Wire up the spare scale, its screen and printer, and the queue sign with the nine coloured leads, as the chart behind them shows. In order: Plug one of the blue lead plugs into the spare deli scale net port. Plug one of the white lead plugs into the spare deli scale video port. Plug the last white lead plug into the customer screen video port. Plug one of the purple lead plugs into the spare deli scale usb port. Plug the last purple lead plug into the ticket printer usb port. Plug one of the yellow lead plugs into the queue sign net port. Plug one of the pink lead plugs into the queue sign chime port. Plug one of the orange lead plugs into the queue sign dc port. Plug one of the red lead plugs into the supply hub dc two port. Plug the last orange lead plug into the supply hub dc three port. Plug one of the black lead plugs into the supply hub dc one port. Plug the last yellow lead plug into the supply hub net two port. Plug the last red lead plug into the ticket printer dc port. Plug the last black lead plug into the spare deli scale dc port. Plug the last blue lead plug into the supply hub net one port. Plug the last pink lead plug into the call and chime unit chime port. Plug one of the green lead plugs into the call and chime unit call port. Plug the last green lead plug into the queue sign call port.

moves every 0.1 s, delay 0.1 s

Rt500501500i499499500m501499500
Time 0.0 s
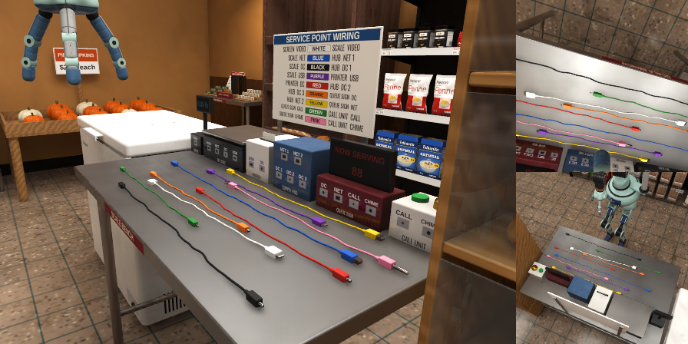C516 R425500405500600500462500592142t500418647i571541647m429541647e358415355

Rt500503500i495497501m505497501
Rt500521506i480488506m520488506
Rt500530507i480488505m520488505
Rt500530505i479488503m521488503
Rt500534499i479488501m521488501
Rt500537493i479489499m521489499
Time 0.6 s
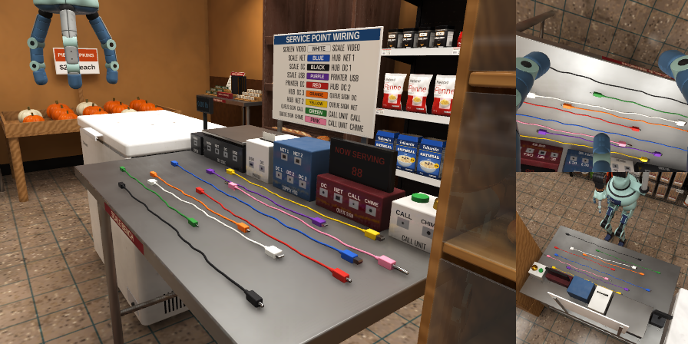C516 R425500405500600500462500592095t500448654i549528652m451528652e358415355

Rt500536488i481489498m519489498
Rt500533483i486492497m514492497
Rt500530478i490494496m510494496
Rt500525476i494496496m506496496
Rt500520479
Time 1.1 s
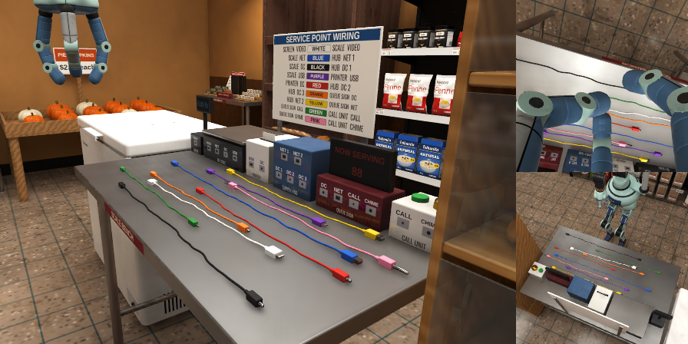C516 R425500405500600500462500592022t500504634i523513649m477513649e358415355

Rt500516482
Rt500509484
Rt500504490 B501501501
B503504502
Rt500499496 B505508504
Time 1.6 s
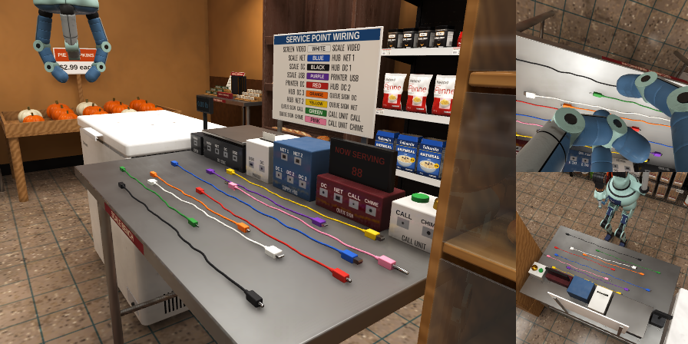C516 R425500405500600500462500592033t500528605i520511646m480511646e359415355

Rt500499496 B508513506
B510517508
Rt500500498 B513521509
B515524511
B517528513
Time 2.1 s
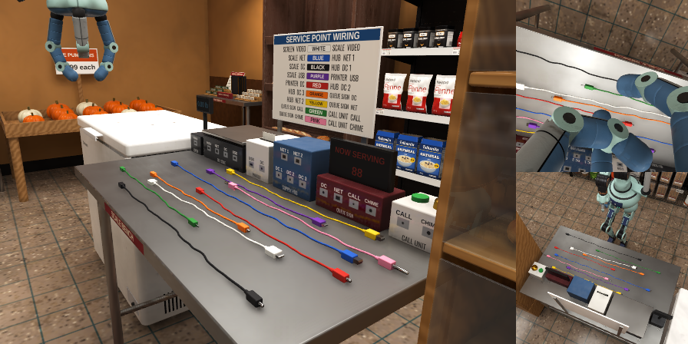C516 R425500416500600500460500591033t500527599i520511646m480511646e360415364

Rt500500501 B519530514
B520532515
Rt500500502 B521535516
Rt500501502 B522536517
Rt500501502 B523537517
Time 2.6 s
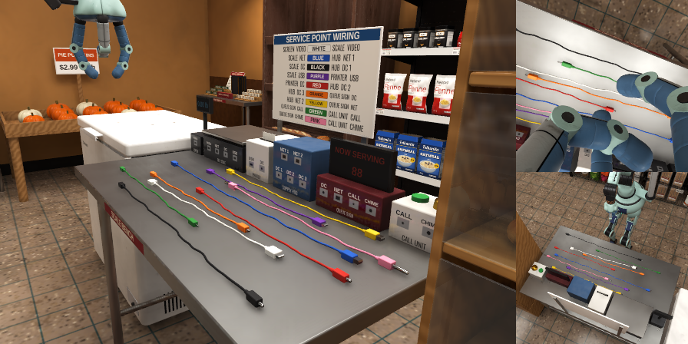C516 R424500440500600500455500589033t500528600i520511646m480511646e362415385

B523538518
B523537517
B523537517
B522536517
B521535517
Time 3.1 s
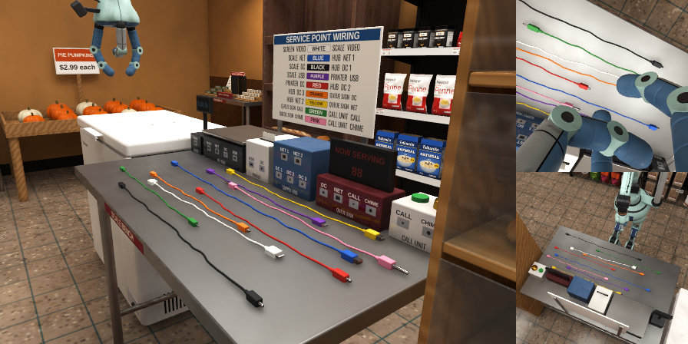C516 R421500469500600500449501586034t500529602i520511646m480511646e363415410

B520534516
B519531514
B518529513
B516525512
B514522511
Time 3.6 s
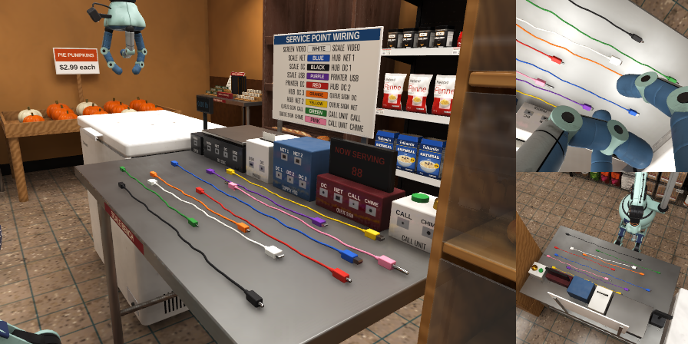C516 R416500497500600499443501582034t500529602i520511646m480511646e362415435

B511518509
B509515507
B507511505
B504507503
hold
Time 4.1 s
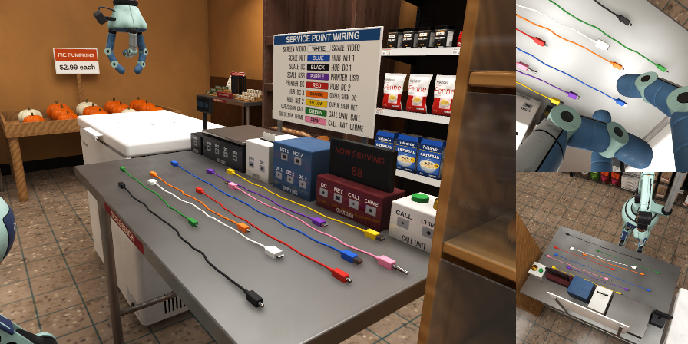C516 R414500508500600499441501581034t500529602i520511646m480511646e361415443

hold
hold
hold
hold
hold
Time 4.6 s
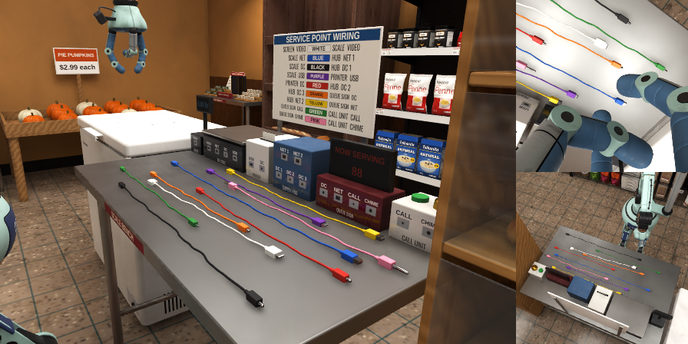C516 R414500508500600500441500581034t500529602i520511646m480511646e361415444

hold
hold
R500503500
R500508500e500508500
R500513500e500515499
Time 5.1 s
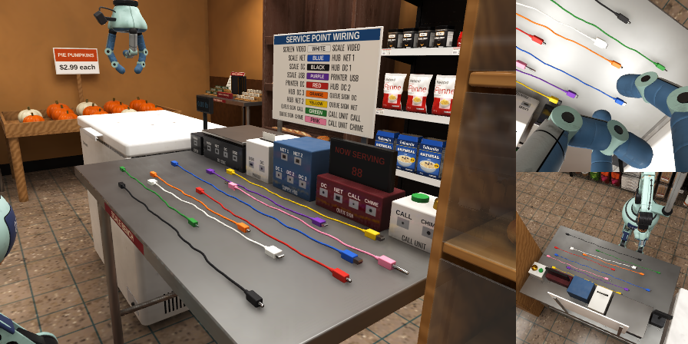C516 R414501509500600500441500581034t500529602i520511646m480511646e361415444

R499516499e500520499
R499519499e500521499
R500524500e501522500
R501525501e501521501
R500522501e501520501
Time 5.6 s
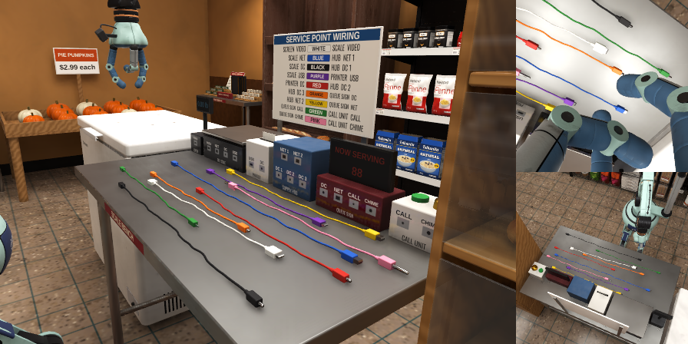C516 R413511508500600500441500581034t500529602i520511646m480511646e361425444

R500520500e501520500
R501520500e501520500
R501518500e501519500
R500519500e501519500
R500521500e501519500
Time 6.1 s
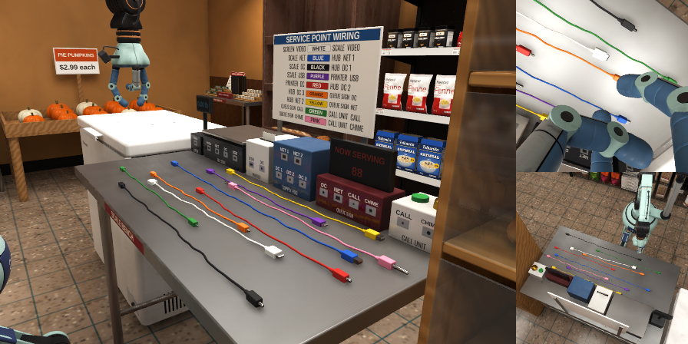C516 R414523509500600500441500581034t500529602i520511646m480511646e362436444

R500520501e501520501
R500520501e502520500
R500520500e501520500
R501519500e501520500
R501520500e502521500
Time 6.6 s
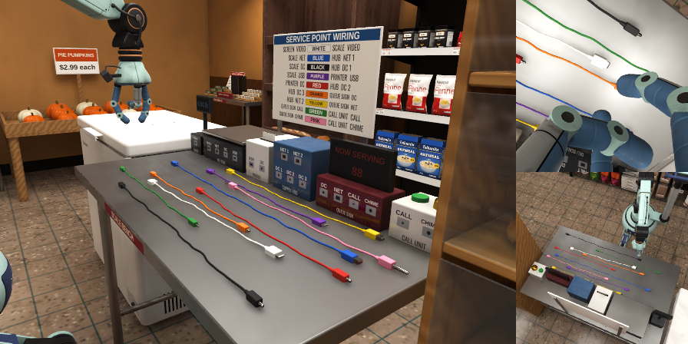C516 R414534509500600500441501581034t500529602i520511646m480511646e362447444

R500521500e502521500
R500521500e502521500
R500519500e502521499
R500519500e502521499
R500519500e502521499
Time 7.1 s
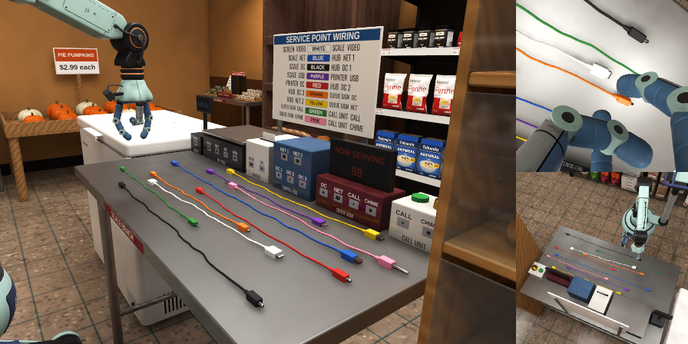C516 R414546509500600500441500581033t500528602i520511646m480511646e363459443

R500520500e502521499
R500519500e501521498
R499517500e501521498
R499515500e501520497
R499512500e500516498
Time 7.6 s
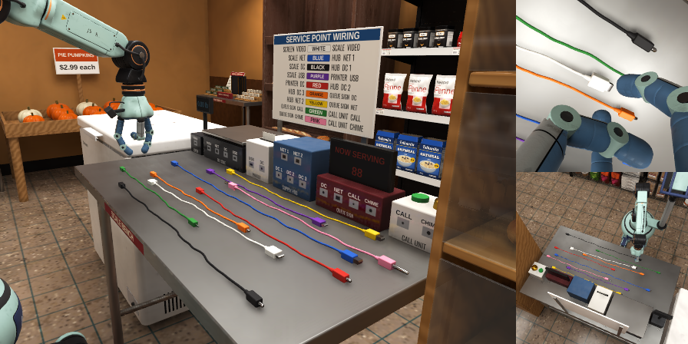C516 R414556509500600500441500581034t500529602i520511646m480511646e364470442

R500506499e500508499
R500503499
hold
hold
hold
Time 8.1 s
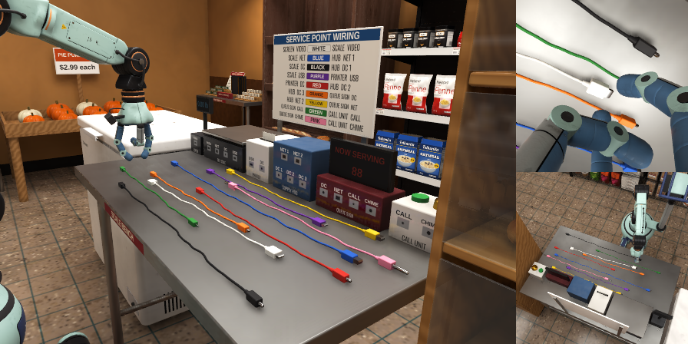C516 R414559509500600500441500581034t500529602i520511646m480511646e364474442

hold
R504503515504500503500
R508505530508500505500
R511507541510501507500
R512508546512501508500
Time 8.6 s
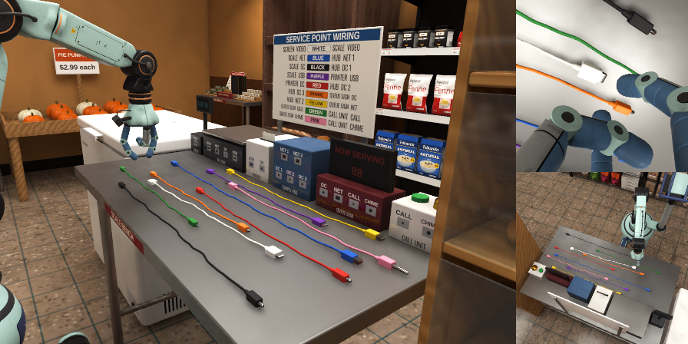C516 R416561517495600507441491581034t500529602i520511646m480511646e367475445

R513509549513501509500
R512509548513501509500
R513509550514501508500
R513509549514501508500
R512509548514501509500
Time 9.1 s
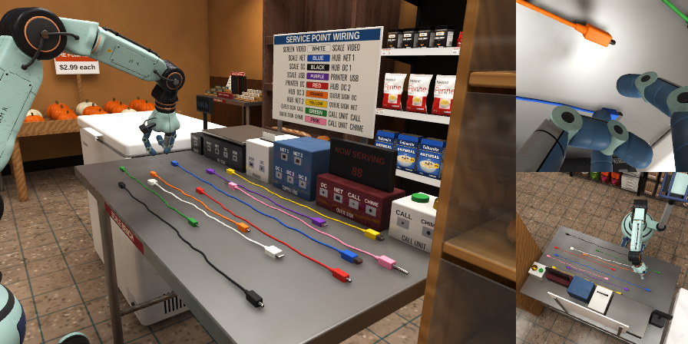C516 R422565545479593529446464576034t500528602i520511646m480511646e380483461

R512512546513501509500
R509518531512501507500
R505523516511501506500
R502515505
hold
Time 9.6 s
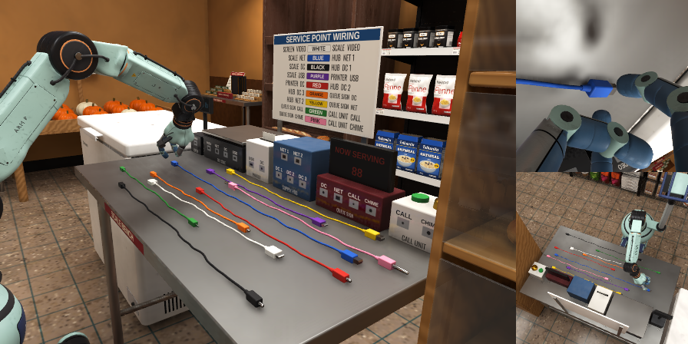C516 R425574562467582547454442567034t500529602i520511646m480511646e391494472

hold
hold
R503496506501499500500
R506493511
R505495509500499500500
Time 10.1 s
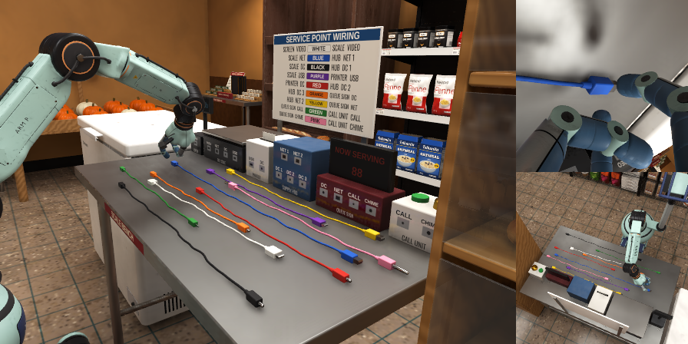C516 R427572565466581548453441566034t500529602i520511646m480511646e392496474

hold
hold
hold
R499509501
R498518502
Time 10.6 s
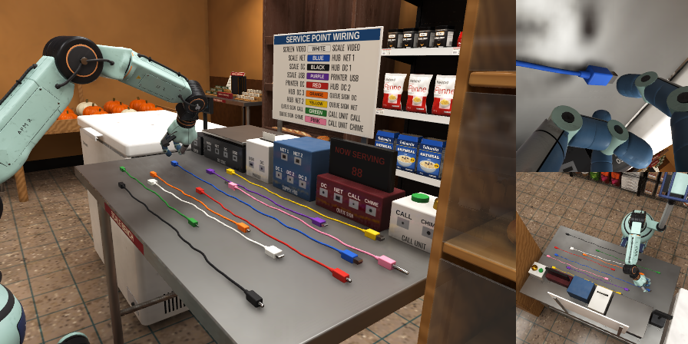C516 R427572566466581548453441566034t500529602i520511646m480511646e393496474

R498520502
R499517501
R500510500
hold
hold
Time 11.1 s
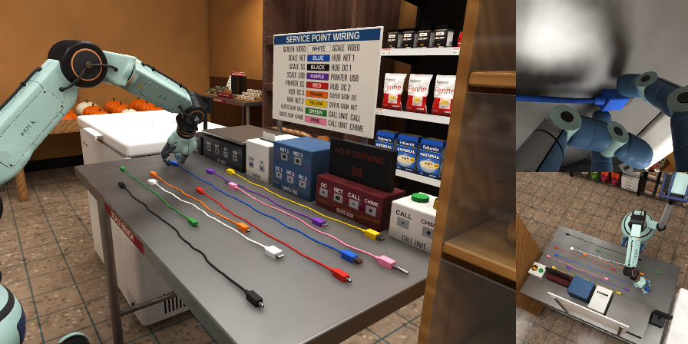C516 R427580567466581548453441566034t500529602i520511646m480511646e394498476

hold
Ri491495500m509495500
Ri483491491m517491491
Ri483490490m517490490
Ri483491489m517491489
Ri481495489m519495489
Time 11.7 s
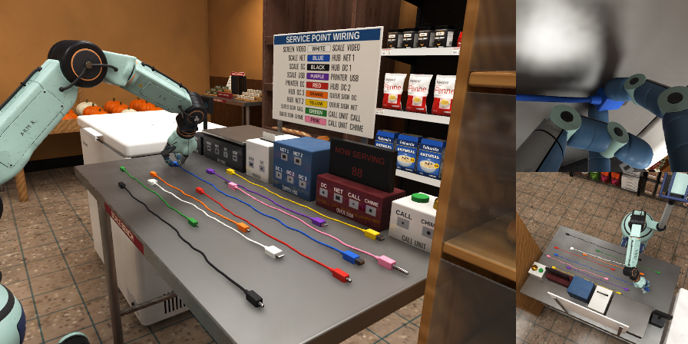C516 R427580567466581548453441566022t500529602i513503643m487503643e394498476

Ri479499489m520498489
Rm520499489
Ri480499489
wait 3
R502489499500502500500
R505479497500504500500
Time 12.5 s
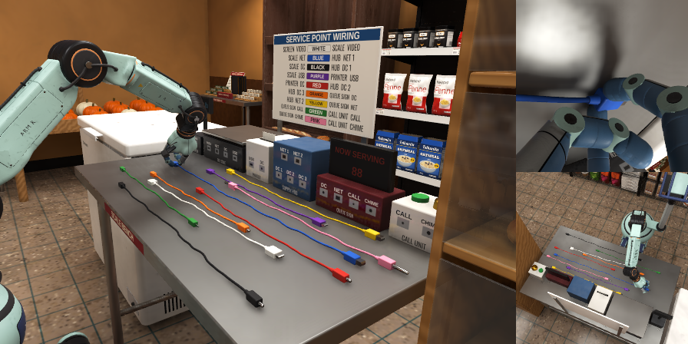C516 R427580566466581548453441566021t500529602i513503643m487503643e394498476

R506480497500509500500
R506486498500515500500
R507488499500518500500
R507489499500518500500
R508490498500518500500
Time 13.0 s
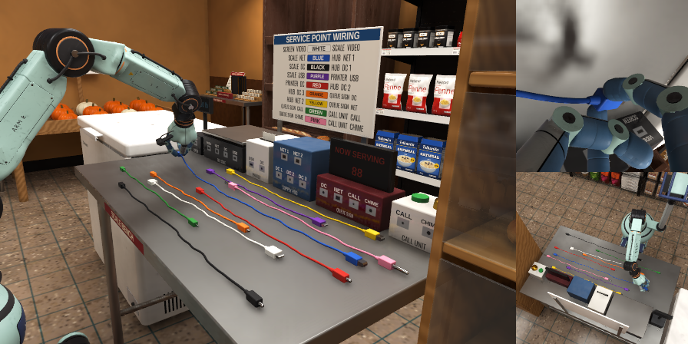C516 R431571565479581555471441575021t500529602i513503643m487503643e390492471

R508491498500518500500
R508493497500518500500
R508494495500519500500
R508495493500519500500
R508497493500518500500
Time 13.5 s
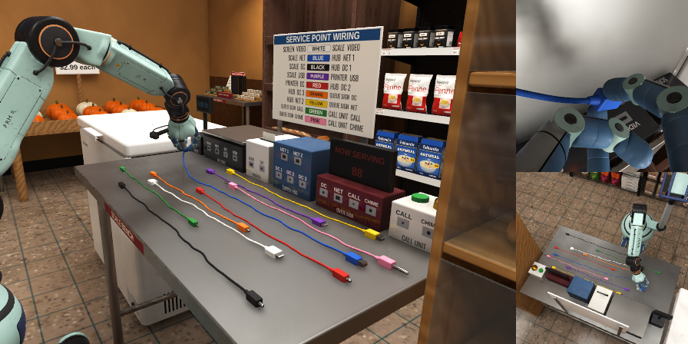C516 R436566564499581559499441581021t500529602i513503643m487503643e384487466

R508499493500518499500
R508499492499518499500
R508500494500518500500
R509501497500518500500
R509502499500518500500
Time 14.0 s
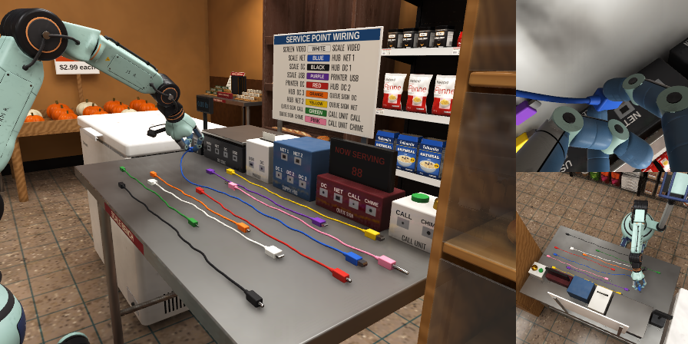C516 R441566560519581556526441576021t500529602i513503643m487503643e380484462

R509502501500518500500
R509503504500518500500
R509503507500519500500
R509503508500519500500
R510504508500518500500
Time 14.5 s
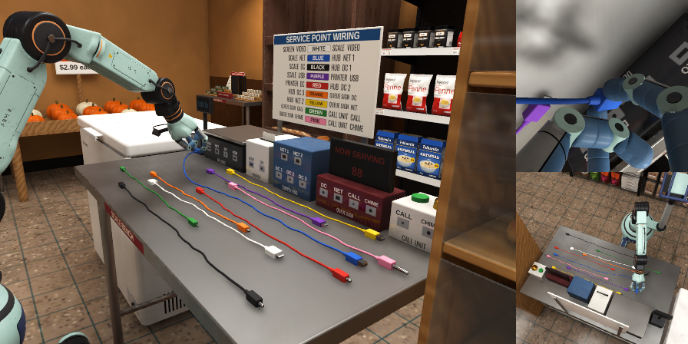C516 R448568562539581544553441561021t500529602i513503643m487503643e380485466

R510504508500518500500
R509503508500517500500
R506502506500511500500
R502501502500504500500
hold
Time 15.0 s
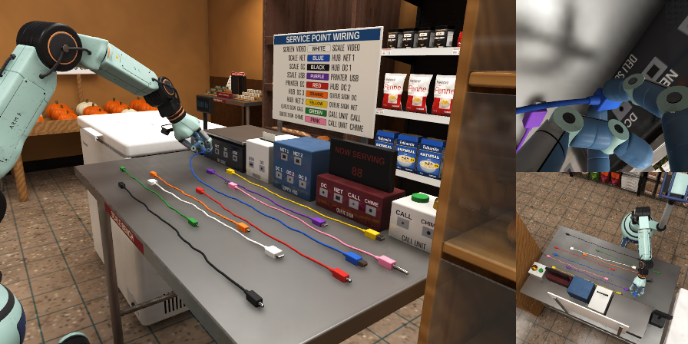C516 R452569565548581534566441547021t500529602i513503643m487503643e382489472

hold
R498502509501500498500
R497505518501500497500
R497506520501500497500
R498506517501500498500
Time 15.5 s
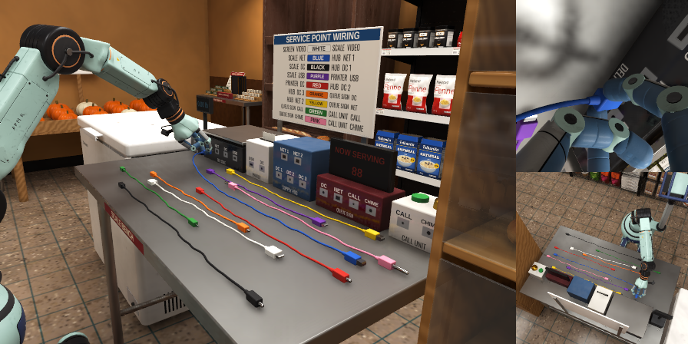C516 R451570570550579535564439547021t500529602i513502643m487503643e382491475

R501502512
R503501506
R505500504501500499500
R505501503
R505501503
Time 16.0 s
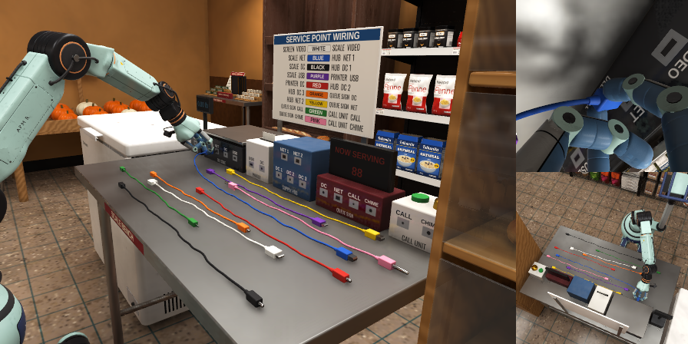C516 R452571575552578536563437546021t500529602i513502643m487503643e383494479

R505500504
R506499504
R506500504
R504500503
hold
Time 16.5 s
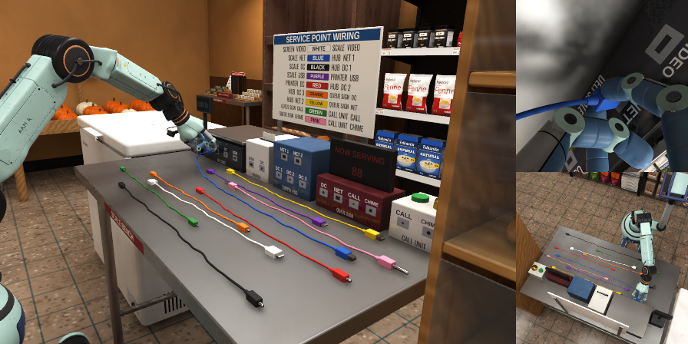C516 R455571577552578536563437546021t500529602i513501642m487501642e384496481

hold
hold
R504501503
R508501506
R510501507
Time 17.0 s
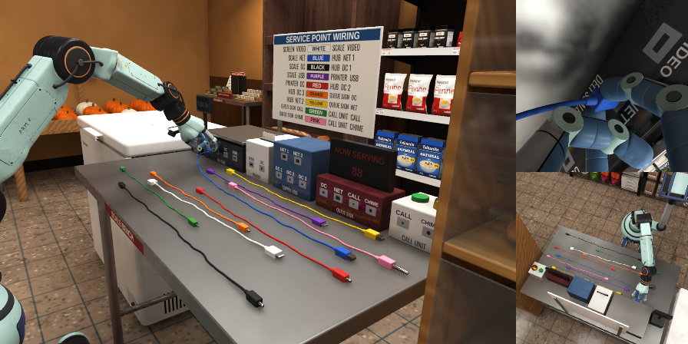C516 R455571577552578536563437546020t500529602i513500641m487500641e385496482

R510501507500501500500
hold
R505502503
hold
hold
R502501501
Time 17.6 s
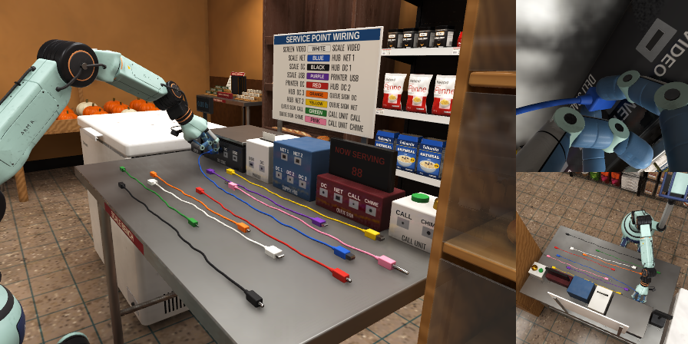C516 R457571579552578535563437545021t500529602i513497640m487497640e386498484

R499501499
R498501498
R497501497
R498501498
R499500499
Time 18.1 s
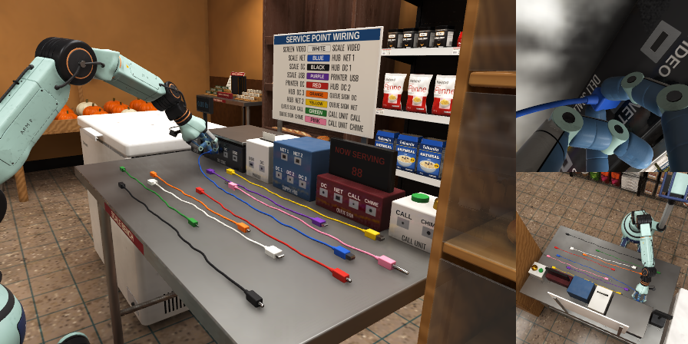C516 R456571578552578535563437545021t500529602i513501642m487501642e385497482

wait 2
Rt500499498i499503498m501503497
Ri508505499m492505499
Rt500500499i508505498m492505498
Ri508504498m492504498
Rt500500501i509507502m489507502
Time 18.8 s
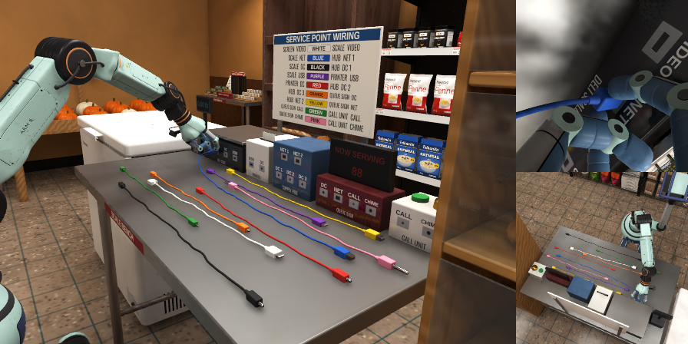C516 R456571578552578535563437545028t500528600i519505641m482506640e385497482

Rt500500502i504506505m495506505
Ri499504504m501504504
Ri498502504m503502504
hold
hold
